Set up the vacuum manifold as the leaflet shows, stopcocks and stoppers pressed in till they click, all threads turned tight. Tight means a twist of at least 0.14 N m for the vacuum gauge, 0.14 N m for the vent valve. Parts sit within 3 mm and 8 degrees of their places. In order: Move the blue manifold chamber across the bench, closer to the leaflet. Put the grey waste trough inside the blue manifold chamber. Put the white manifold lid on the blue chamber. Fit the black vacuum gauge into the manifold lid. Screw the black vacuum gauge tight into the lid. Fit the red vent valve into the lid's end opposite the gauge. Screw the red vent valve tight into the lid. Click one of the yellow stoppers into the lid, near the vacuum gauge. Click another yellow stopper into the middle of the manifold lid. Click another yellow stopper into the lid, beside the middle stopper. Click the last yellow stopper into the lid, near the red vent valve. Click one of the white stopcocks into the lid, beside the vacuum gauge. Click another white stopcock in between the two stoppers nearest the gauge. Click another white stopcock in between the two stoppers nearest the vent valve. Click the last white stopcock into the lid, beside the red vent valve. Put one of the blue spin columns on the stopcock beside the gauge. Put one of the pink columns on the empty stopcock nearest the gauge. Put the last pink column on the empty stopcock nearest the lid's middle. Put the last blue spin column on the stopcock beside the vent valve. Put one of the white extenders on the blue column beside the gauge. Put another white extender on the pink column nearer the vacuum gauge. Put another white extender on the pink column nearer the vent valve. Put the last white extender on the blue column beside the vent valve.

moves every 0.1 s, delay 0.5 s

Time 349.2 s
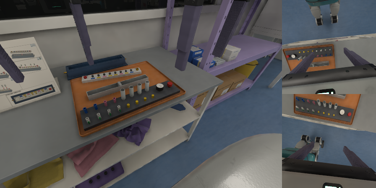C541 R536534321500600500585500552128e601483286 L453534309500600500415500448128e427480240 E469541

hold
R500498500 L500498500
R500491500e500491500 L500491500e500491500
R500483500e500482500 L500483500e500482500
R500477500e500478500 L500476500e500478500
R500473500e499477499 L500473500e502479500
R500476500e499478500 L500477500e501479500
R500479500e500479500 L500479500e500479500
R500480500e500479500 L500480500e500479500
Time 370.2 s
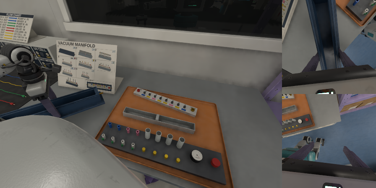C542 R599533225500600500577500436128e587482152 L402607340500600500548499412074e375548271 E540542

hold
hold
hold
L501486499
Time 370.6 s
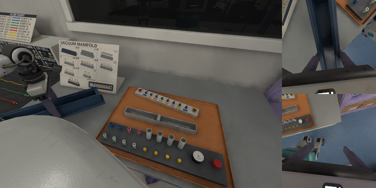C542 R599533225500600500577500436128e587482152 L402607340500600500548499412074e374548271 E540542

L501481499
L500478501
L498479504500501500500e499492504
L498486504500505500500e499489504
L498492503501509501500e499490502
L499495503501511501500
L499494504501512500500
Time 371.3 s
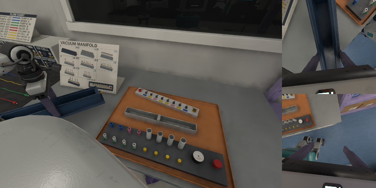C542 R599533225500600500577500436128e587482152 L402606340500600499548499412074e374548271 E540542

L498496504500512500500
L498497503500512501500
L498498503500512501500
L498499504501512500500e501501504
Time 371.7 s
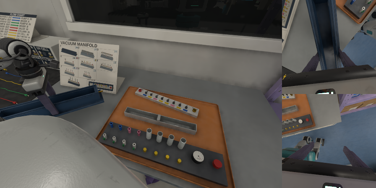C542 R599533225500600500577500436128e587482152 L401604342500600499540499409074e374544272 E540542

L497499505501512500500e501504503
L497500505501512501500
L498499505500512501500
L498499503500512501500
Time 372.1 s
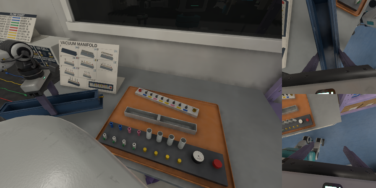C542 R599533225500600500577500436128e587482152 L400606344500600499522499402074e374543273 E540542

L498498504501512500500
L498498503500512500500
L499497503500512500500
L499498503501511501500
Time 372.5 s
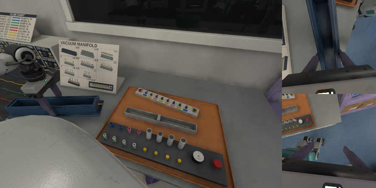C542 R599533225500600500577500436128e587482152 L398610346500600500501500400074e375544275 E540542

L498505503501506501500e501504503
L497513503
L499515502
L500510501
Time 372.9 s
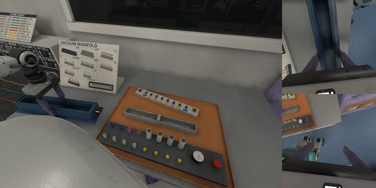C542 R599533225500600500577500436128e587482152 L397614348501600499481499402074e375543276 E540542

L501504499500501501500
L501499499
L501495499
L501494499500500500500
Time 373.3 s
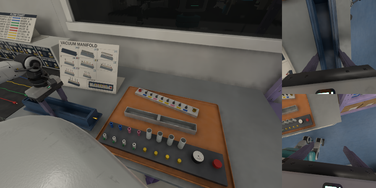C542 R599533225500600500577500436128e587482152 L396621350501600499471500404074e375544278 E540542

hold
hold
L501493499
L501499499500500500522
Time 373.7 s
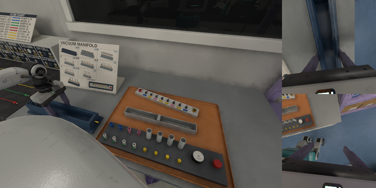C542 R599533225500600500577500436128e587482152 L396627350500600500470500404074e375544280 E540542

hold
hold
hold
hold
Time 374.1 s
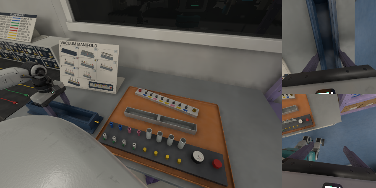C542 R599533225500600500577500436128e587482152 L396627350500600500470500404074e375544280 E540542

hold
L499501498
hold
hold
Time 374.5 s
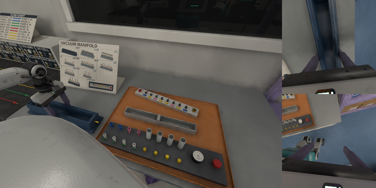C541 R599533225500600500577500436128e587482152 L396627351500600500470500405084e375544280 E540542

hold
hold
hold
L500501501
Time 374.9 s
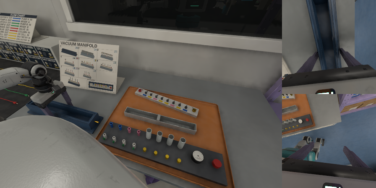C541 R599533225500600500577500436128e587482152 L396627350500600500470500404096e375544280 E540542

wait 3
L499489500
L500477500e499500496
L501464499e499502495
L505457500500499500500
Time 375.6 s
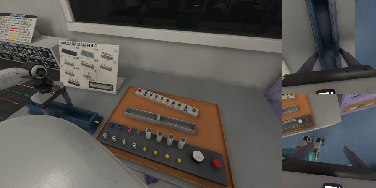C541 R599533225500600500577500436128e587482153 L396627350500600500470500404096e375544280 E540542

L517464499499496500500
L530477497499492500500
L537487497500487500500
L540494497500483500460e504500515
